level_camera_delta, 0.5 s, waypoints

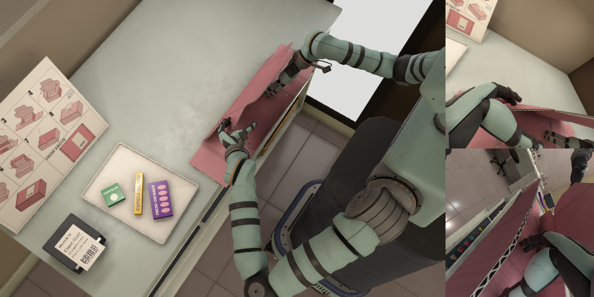R 215 1330 803, -25 95 20, -71 -4 -71, 81, tips 11 -12 102, 21 90 104, 4 89 105. L 76 1168 580, 52 30 80, 81 -47 -35, 71, tips 12 2 105, 18 -80 105, 4 -83 105. Base. Camera 2162, 2 92 39, 100 -2 0

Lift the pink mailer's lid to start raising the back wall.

R501511501500501500493t515509503i498494502m500500500 L535525478500501499497t500500500i500500500m500507500 B500500500
